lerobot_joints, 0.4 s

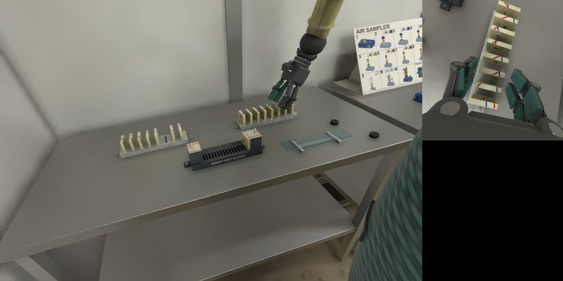R joints 151 21 -36 120 51 -41 39, 558 -501 74, 28 40 -88, 82 -57 0, 66. Torso joints 605. Base. Camera 232 259 457, 57 -59 -57, -76 -64 -10
{"j1.pos": 151.2, "j2.pos": 21.0, "j3.pos": -36.2, "j4.pos": 120.2, "j5.pos": 51.2, "j6.pos": -40.6, "j7.pos": 39.4, "grip.pos": 59, "t1.pos": 605.3, "forward.pos": 0.0, "left.pos": 0.0, "turn_left.pos": 0.0}

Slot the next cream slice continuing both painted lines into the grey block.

{"j1.pos": 151.2, "j2.pos": 21.1, "j3.pos": -36.2, "j4.pos": 120.2, "j5.pos": 51.2, "j6.pos": -40.6, "j7.pos": 39.3, "grip.pos": 10, "t1.pos": 605.3, "forward.pos": 0.2, "left.pos": 0.0, "turn_left.pos": 0.0}
